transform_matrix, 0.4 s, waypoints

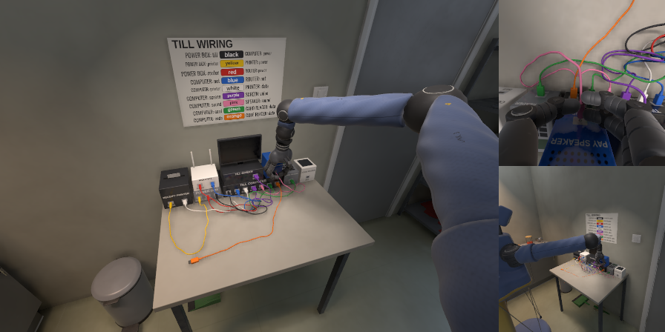R 899 -410 909, 15 0 -99, -1 100 0, 2, tips 0 -14 159, 15 8 160, -15 12 161. Base. Head -17 32. Camera 142 -33 1501, 81 -24 -54, -29 -96 0
matrix: -0.989 -0.010 0.147 0.899 -0.010 1.000 -0.001 -0.410 -0.147 -0.003 -0.989 0.909; gripper: 0.002; thumb: 0.000 -0.014 0.159; index: 0.015 0.008 0.160; middle: -0.015 0.012 0.161
base: 0.000 0.000 0.000
head: -0.296 0.561

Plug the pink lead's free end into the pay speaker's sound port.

matrix: -0.989 -0.009 0.147 0.904 -0.009 1.000 -0.001 -0.411 -0.147 -0.003 -0.989 0.909; gripper: 0.000; thumb: 0.000 0.002 0.149; index: 0.015 -0.003 0.153; middle: -0.015 -0.002 0.153
